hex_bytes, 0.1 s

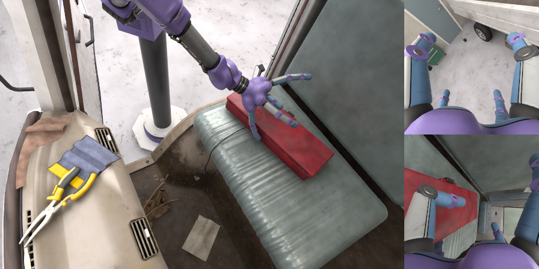R 355 680 504, 89 37 -26, -4 -50 -87, 109, tips 0 -31 163, 140 0 161, 0 97 179, -139 1 161. L 478 326 1582, 83 54 14, 26 -15 -95, 195, tips 0 110 179, 110 0 179, 0 -110 179, -110 0 179. Camera 817, 7 86 50, 100 -8 0

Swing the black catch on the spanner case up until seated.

7C27E07767C479E7EB71A8008008008008008008008008008007F3800800805802800800800000800800800800800800800800800800800800
